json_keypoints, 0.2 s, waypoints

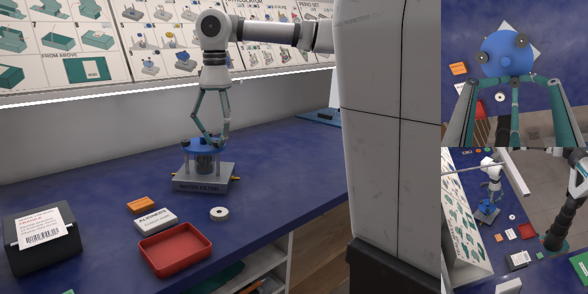R 565 -181 142, 0 0 -100, -63 -77 1, 21, tips 0 -17 199, 15 10 199, -14 9 199. Base. Camera -56 272 408, 75 -56 -35, -60 -80 -2
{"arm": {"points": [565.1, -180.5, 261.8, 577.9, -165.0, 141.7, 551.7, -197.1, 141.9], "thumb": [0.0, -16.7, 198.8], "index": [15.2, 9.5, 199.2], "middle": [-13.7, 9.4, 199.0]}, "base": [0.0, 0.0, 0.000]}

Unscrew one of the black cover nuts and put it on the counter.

{"arm": {"points": [564.6, -180.4, 262.4, 559.3, -167.8, 142.4, 570.3, -192.7, 142.4], "thumb": [0.0, -2.9, 194.7], "index": [-0.9, -0.9, 193.1], "middle": [1.4, -2.6, 193.0]}, "base": [0.6, 0.3, 0.000]}
